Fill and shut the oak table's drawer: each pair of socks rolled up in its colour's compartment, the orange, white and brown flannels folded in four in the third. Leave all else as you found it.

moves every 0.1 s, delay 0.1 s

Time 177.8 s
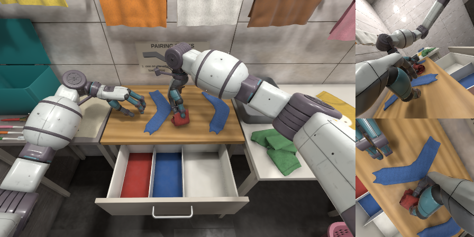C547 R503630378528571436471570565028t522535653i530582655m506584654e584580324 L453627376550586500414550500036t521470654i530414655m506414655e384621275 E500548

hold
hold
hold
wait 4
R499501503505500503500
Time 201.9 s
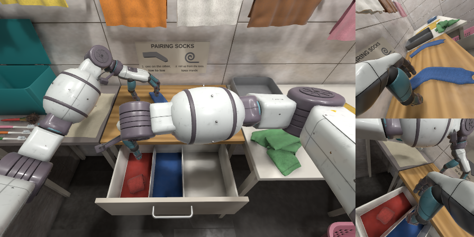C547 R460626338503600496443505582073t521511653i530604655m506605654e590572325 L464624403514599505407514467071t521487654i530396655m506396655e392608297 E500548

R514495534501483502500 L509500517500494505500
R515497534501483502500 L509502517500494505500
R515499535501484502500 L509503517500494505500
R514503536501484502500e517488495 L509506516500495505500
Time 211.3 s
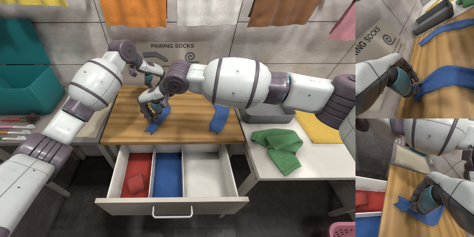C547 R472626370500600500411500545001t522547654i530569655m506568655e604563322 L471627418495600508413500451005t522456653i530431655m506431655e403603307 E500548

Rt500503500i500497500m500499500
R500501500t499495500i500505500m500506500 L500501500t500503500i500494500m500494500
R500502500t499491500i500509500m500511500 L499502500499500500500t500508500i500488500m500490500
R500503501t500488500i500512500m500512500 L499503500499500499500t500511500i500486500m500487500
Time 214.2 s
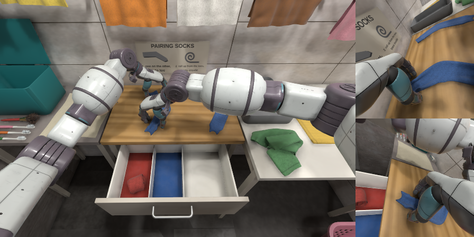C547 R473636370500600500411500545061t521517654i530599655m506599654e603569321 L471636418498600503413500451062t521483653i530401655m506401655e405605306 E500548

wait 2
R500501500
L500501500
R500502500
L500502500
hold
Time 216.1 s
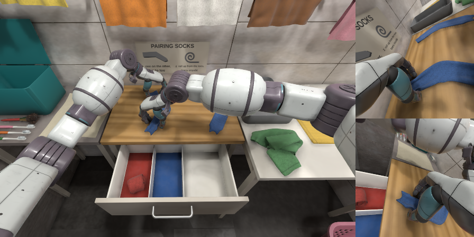C547 R473636370500600500411500545051t522522653i530593654m506593654e603569321 L471637418498600503413500451048t521476653i530407655m506409655e405605306 E500548

Rt500504500m500496500 Lt500496500i500506500m500505500
Rt500504500i500497500m500496500 Lt500496500i500506500m500505500
Rt500504500i500497500m500496500 Lt500496500i500506500m500505500
Rt500504500i500497500m500496500 Lt500496500i500507500m500505500
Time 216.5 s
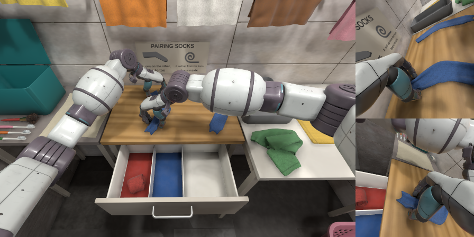C547 R473636370500600500411500545043t522525653i530590654m506587654e603569321 L471637418498600503413500451037t522471653i530413655m506416655e405605306 E500548

Rt500504500i500497500m500496500 L499501501t500495500i500507500m500505500
Rt500504500i500497500m500496500 Lt500495500i500507500m500505500
Rt500505500i500497500m500496500 Lt500495500i500508500m500506500
Ri500497500m500496500 Lt500495500i500508500m500506500
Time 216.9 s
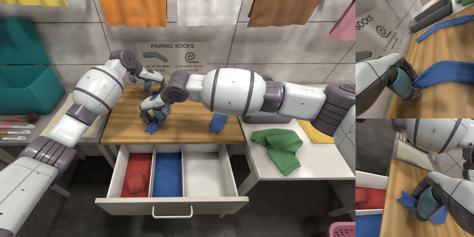C547 R473636370500600499411501545036t522527653i530586654m506582654e603569321 L470636418498600503413500451024t522465654i530420655m506422655e405605306 E500548

Rt500505500i500497500m500496500 Lt500495500i500508499m500506500
Rt500505500i500497501m500496501 Lt499495500i500509499m500506500
Rt500506500i500497501m500496501 L500501500t499495500i500508500m500506500
R499501500t500506500i500496500m500495500 Lt500494500i500506500m500506500
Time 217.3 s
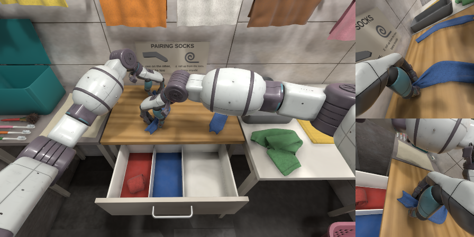C547 R473636370500600499411501545029t522531653i530583655m506578655e603569321 L470637418498600503413500451011t522461654i530429655m506429655e405605306 E500548

Rt500505500i500494500m500494500 Lt500494500i500507500m500506500
Rt500505500i500494500m500494500 Lt500494500i500508499m500506500
Rt500506500i500495500m500494500 Lt500493499m500506499
Rt500506500i500494500m500494500 Lt500492499m500505499
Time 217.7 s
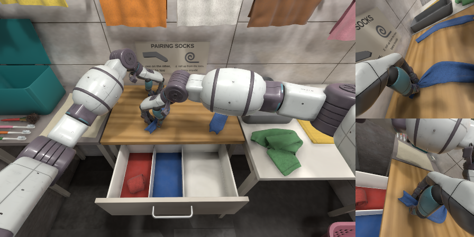C547 R472636370500600500411500545017t522537654i529577655m506571655e603569321 L471636418498600503413500451001t521456654i530435656m506435655e405605306 E500548

Rt500506500i500494500m500494500 Lt500493498i500507498m500502499
Rt500507499i500494499m500494499 Lt501489497i499509497m500503498
Rt500507499i500494499m500494499 Lt501486496i499512496m500505498
Rt500507500i500494500
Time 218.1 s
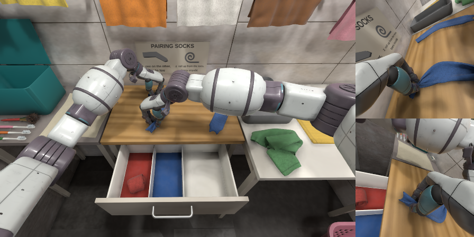C547 R473636370500600500411501545004t522542654i529570654m506564655e603569321 L471636418498600503413500451000t521456654i530435656m505437655e405605306 E500548

Lm501504498
R500501501t500507500i500495500
Rt500509499i500493499
Rt500507498i500495499m500499499 Lm500504498
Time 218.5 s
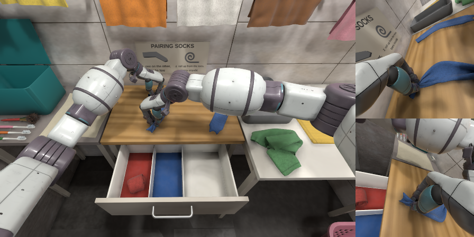C547 R473636370500600500411501545000t522545655i530566656m506563655e603569321 L471636418498600503413500451000t521456654i530435655m506438655e405605306 E500548

Rt500510497i500494498m500496499
R500501500t500514496i500492497m500495498
Rt501517495i500491497m500494498
hold
hold
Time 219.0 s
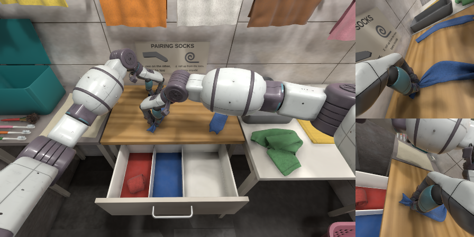C547 R473636370500600500411500545000t522545655i531565656m505561655e603569321 L471636418498600503413500451000t521456654i530435655m505438655e405605306 E500548

hold
R500502501
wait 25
R500498500 L500498500
R500495500 L500495500501500500500
R499489501 L500489500502500501500
R500485500 L500485500503500501500
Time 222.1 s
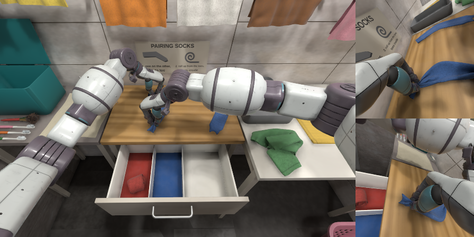C547 R473634370500600500411500545000t522546655i531565656m505561655e603568321 L470635418498600504413500451000t521456654i530436655m505438655e404605306 E500548

R500483500501501500500 L501483500503500501500
R501485500 L501484499502500501500
R502486500 L503485499502501501500
R504487500 L504487500502501501500
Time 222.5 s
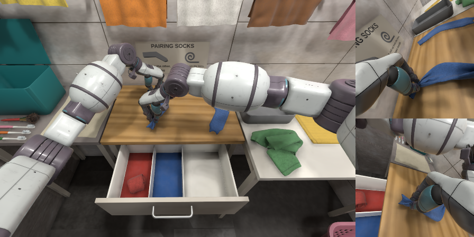C547 R473628370500600501411500546000t522546655i531565656m505561655e604565322 L471628418496600508413500451000t521456654i530436655m505438655e403603306 E500548

R507488500 L507489500502500501500
R510489501 L510489500
R512490500e510491497 L512490499501500501500
R512490500e511491496 L513490499502500501500
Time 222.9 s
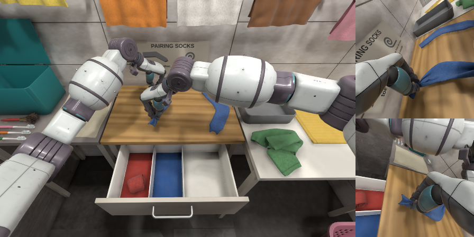C547 R476623370500600500411500546000t522546655i531565656m505561655e608562320 L474623418495599510413501451000t521456654i530436655m505438655e404602308 E500548

R510492500e509494496 L511492500
R507495500e507497497 L508494500501500501500
R504498500e504498499
L501500500
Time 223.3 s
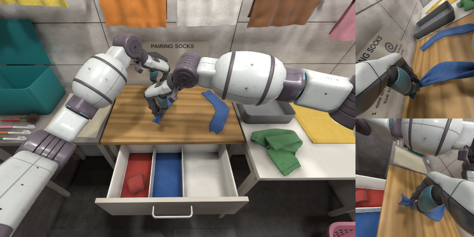C547 R480620370500600501411500546000t522546655i531565656m505561655e611560319 L478620418493599512413500451000t521456654i530436655m505438655e405602309 E500548

hold
hold
R507500500 L507500500
R516500500 L516501500
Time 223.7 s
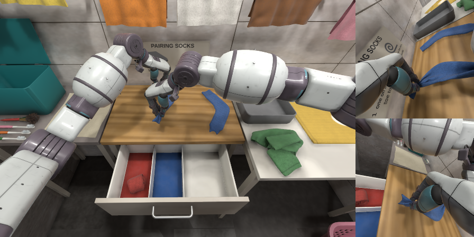C547 R480619370500600500411500546000t522546655i531565656m505561655e612560319 L478620418493599512413500451000t521456654i530436655m505438655e406601309 E500548

R526500500 L526500500
R532501500 L533500500
R535501500e526496483 L536500500
R535501500e526495482 L536500500
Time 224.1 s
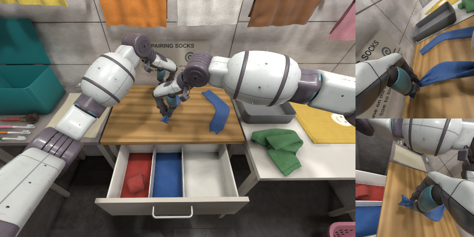C547 R491620370500600501411500546000t522546655i531565656m505561655e621560313 L489620418493599512413500451000t521456654i530436655m505438655e413601312 E500548

R534500500e525495482 L535499501
R534500500e524497482 L535500501
R535500501e523497481 L535501500
R535500501e522496481 L536500500
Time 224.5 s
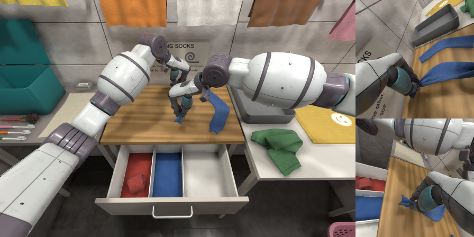C547 R506619370500600501411499546000t522546655i531565656m505561655e631558305 L504620418493599512413500451000t521456654i530436655m505438655e423601315 E500548

R535500500e522496480 L536498501
R535501500e521497480 L535501500
R535500501e520496480 L536500500
R534499500e519496480 L536500500
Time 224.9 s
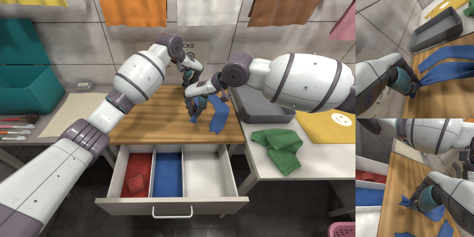C547 R522620371500600501411499546000t522546655i531565656m505561655e640557297 L521620418493599512413500451000t521456654i530436655m505438655e434599318 E500548

R534500500e518497480 L535500500
R534500500e517496480 L535500500
R535500501 L535500500
R534500501 L534500501
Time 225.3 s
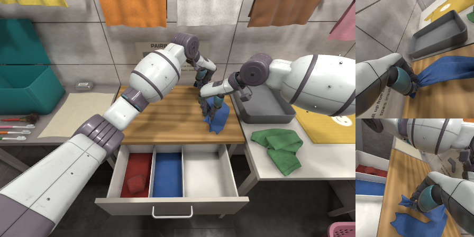C547 R535620371500600501411499546000t522546655i531565656m505561655e648555288 L534620418493599512413500451000t521456654i530436655m505438655e445597321 E500548

R528501500 L528500501
R520501500 L521500500
R510500500 L510500500
L503500500
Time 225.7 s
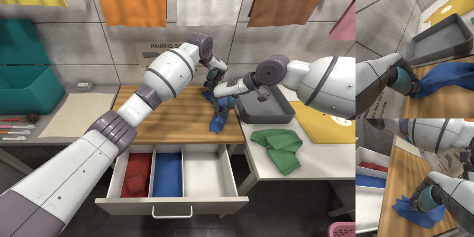C547 R546620371499600501411499546000t522546655i531565656m505561655e651555283 L545620419493599512413500451000t521456654i530436655m505438655e452595322 E500548

hold
hold
hold
R501502500 L501502500
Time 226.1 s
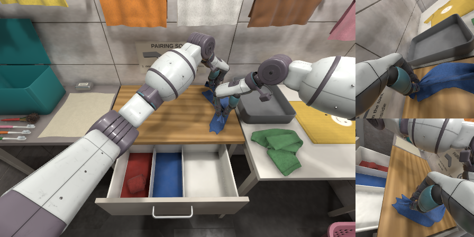C547 R546620371500600500411500546000t522546655i531565656m505561655e651555283 L545620419493599512413500451000t521456654i530436655m505438655e452595321 E500548

R502506500 L501506500
R502510500 L501510500
R502513500 L502513500
R501514500 L501514500499500499500
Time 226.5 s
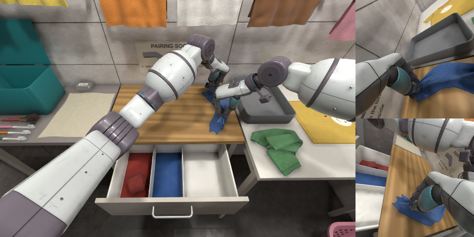C547 R547623371500600500411500546000t522546655i531565656m505561655e651556283 L546623419493599512413500451000t521456654i530436655m505438655e452596321 E500548

R499514500e499502501 L500514500
R497513500 L497513501498500498500
R495512500 L495512501496500498500
R494513500 L493513501495500497500
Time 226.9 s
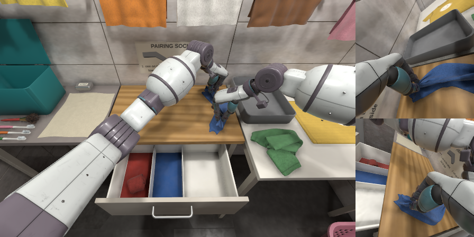C547 R546629371500600500411500546000t522546655i531565656m505561655e650558283 L545630419496600508413500451000t521456654i530436655m505438655e452598320 E500548

R494512500 L494512501496500497500
R496510500 L494510501497500498500
R497507500 L496507501498500499500
R498504500 L498504500
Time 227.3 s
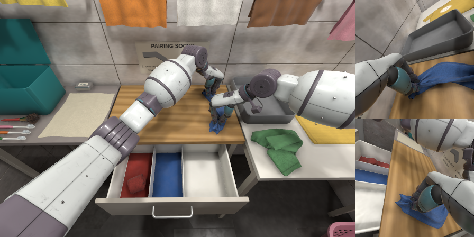C547 R544633371500600500411500546000t522546655i531565656m505561655e649560285 L543633419498600504413501451000t521456654i530436655m505438655e452599319 E500548

L500502499499500500500
hold
hold
hold
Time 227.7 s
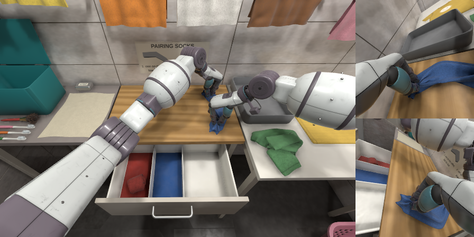C547 R543634371500600500411500546000t522546655i531565656m506561655e649560285 L543634419499600503413500451000t521456654i530436655m505438655e452599319 E500548

Rm501496498
Rt500507497i499500499m500505499 Lt500494497i500501499m500495500
Rt500489499i499517501m500519501 Lt500510499i500484501m500485500
Rt499477499i499525500m500532502 Lt500521499i500473500m500471500
Rt500475499i500526499m500524500 Lt500524499i499473499m501477500
Rt500484499m500515498 Lt500515500i500482498m500482500
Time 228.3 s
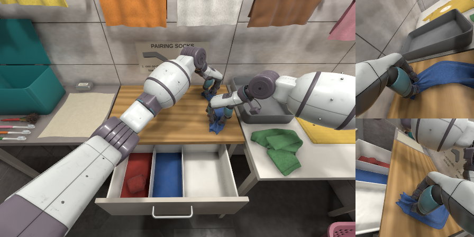C547 R543634371500600500411500546040t521528654i530587656m506589656e649560285 L543634419499600503413500451039t521473653i530413656m506413655e452599319 E500548

hold
Lm500496500
hold
hold
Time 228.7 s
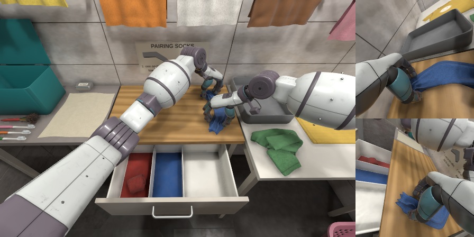C547 R543634371500600500411500546052t521521653i530594655m506594654e649560285 L543634419499600503413500451053t521479653i530406654m506406655e452599319 E500548

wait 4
R500494500t500504500i500496500m500497500 L498493499t500495500i500503500m500504500
R500488500t500505500i500495500m500495500 L496486498t500493500i500505500m500505500
R500483499500501500500i500495500 L492479497m500505500
R500483498500503500500t500504500i500495500m500495500 L489478494500501499500t500495500i500505500m500505500
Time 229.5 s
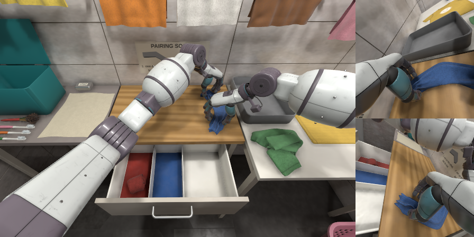C547 R543630371500600501411500546044t522525653i530590655m506590654e650559284 L541629418499600503413500451043t521473654i530410654m506410655e450599319 E500548

R499486498500506500500t500503500 L486482492500503498500t500499500i500501500m500501500
R498491498500509500500t500503500e504492497 L484489490501504496500t500494499i500503500m500502500
R498496497500513500500t499500500i500499500 L482497488501504495500t500499500
R497499496501515500500t500504499i500496499m500498499 L481501486500504495500t500496499m500502499
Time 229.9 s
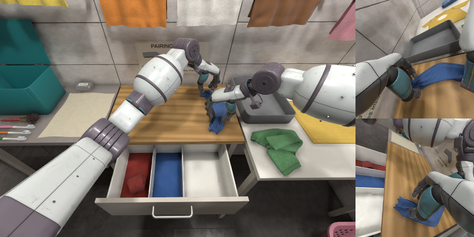C547 R543625370500600501418500557038t522528653i530586655m506586654e651556283 L535624414504600505411506455035t521469653i530413654m506413655e442602317 E500548

R497502496501515500500t500501500i500499500m500500501 L481501485500505495500t500502500m500501500
R498502496501515500500t500503500i500498500m500499500 L481501485500506495500e476512489
R498502495501516500500t500507499i500496499m500498499 L481502486500506495500
R498501496501516500500t500500501i500502500m500501500 L480502486500505495500
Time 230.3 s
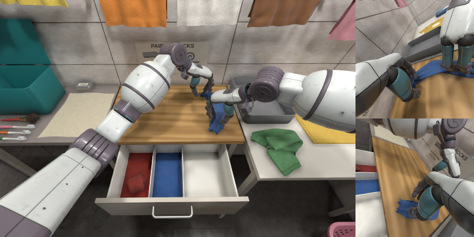C547 R542626368500600502433499574032t521532653i530583654m506585654e652557281 L527624407511599505408513463036t521470653i530414654m506414654e432608312 E500548

R497501496501515500500m500501501 L481502486500505495500
R497501496501515500500t500496501i500504501 L481502486501505495500
R497502496501516500500e499505501 L481501486501505494500
R498501496501516500500e497504503 L480502486500505494500
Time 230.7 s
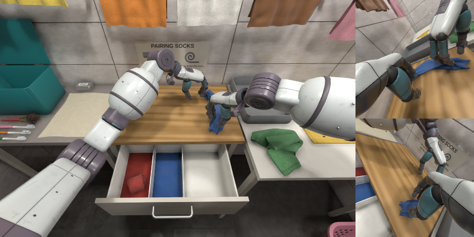C547 R541626367500600503452498588036t521530653i530586655m506586655e651560281 L520625401520598506407520469036t521470653i530414654m506414654e424614306 E500548

R497501496501515500500 L481502485500506495500
R497502496501515500500 L481502486500506495500
R497502496501516500500 L481503486500505495500
R498501496501516500500 L481502486500505495500
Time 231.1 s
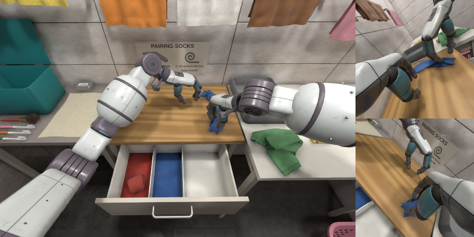C547 R540627365500600504473496596036t521530653i530586655m506586655e650563283 L512625395527596505407528477036t521470653i530414654m506414654e417618300 E500548

R498502495500515500500 L481502485500505495500
R497502495500515499500 L481501486501505495500
R497501496500515499500e489507512 L481502486501505494500
R497501496501516499500e489506513 L481502486500505494500
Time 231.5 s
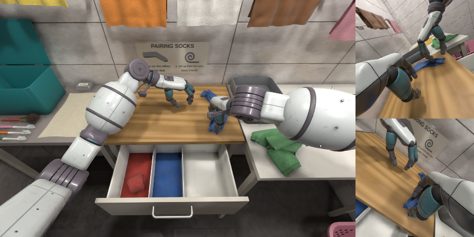C547 R539628363500600504495496600036t521530653i530586655m506586655e646567286 L504626389535593505408536484036t521470653i530414654m506414654e411622294 E500548

R497502496501516500500 L481503486500506495500
R497502496500515500500 L481502486500506495500
R498502496500515499500 L481502486500505495500
R498501496500515499500 L481502486500505495500
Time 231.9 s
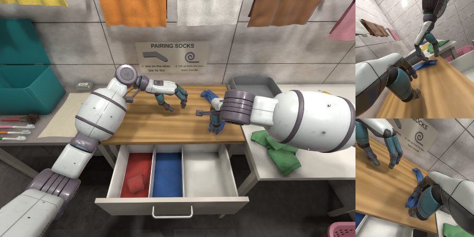C547 R538628361501600505521495598036t521530653i530586655m506586655e641571290 L496626382544590502410544492036t521470653i530414654m506414654e405625288 E500548

R497502496500515499500 L481502486501506495500
R497502496500515499500 L482501487501505495500
R497502497500513499500e487506512 L485502489500504496500
R499501498500509499500 L490502492500503497500
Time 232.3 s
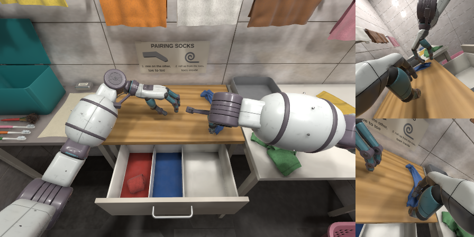C547 R537629360502600505539495592036t521530653i530586655m506586655e636575295 L490627377549587501413549498036t521470653i530414654m506414654e402627282 E500548

R499501499500505499500 L495500496
R500502499 L499501498
R500500500
hold
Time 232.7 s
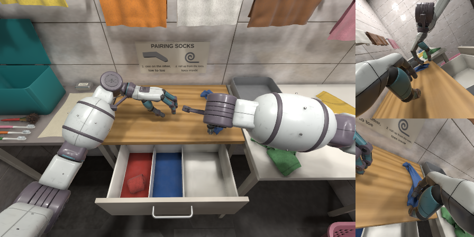C547 R537629360503600505543494590036t521530653i530586655m506586655e634575296 L488627376550586500414550500036t521470653i530414654m506414654e401627281 E500548

R500500500i500499500
R500502500
R500504500499499501500
R500507500498499501500
R501508501497499501500 L500500500
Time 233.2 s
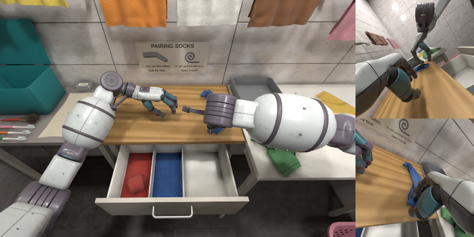C547 R537631360502600504542496591036t521530653i530585655m506586655e634576296 L488627376550586500414550499036t521470653i530414654m506414654e401627281 E500548

R501509501497499502500
R501509501497499502500
R501508500
R500505500498500501500
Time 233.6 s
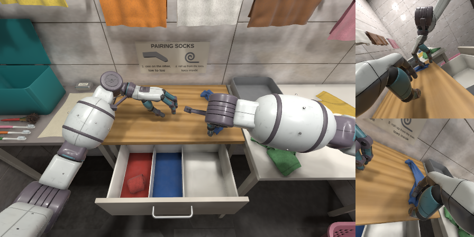C547 R537634360500600500541500591036t521530653i530585655m506586655e635577295 L488627376550587500413550499036t521470653i530414654m506414654e401627281 E500548

R500502500
R500500501500500500500
hold
R500500500
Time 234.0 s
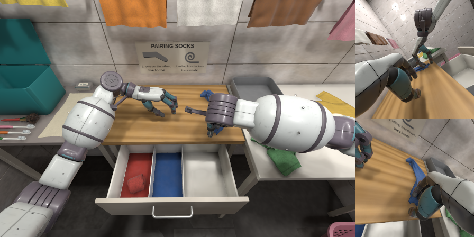C547 R537635360500600499541501591036t521530653i530585655m506586655e635577295 L488627376550587500413550499036t521470653i530414654m506414654e401627281 E500548

hold
R500501500
hold
R500502500
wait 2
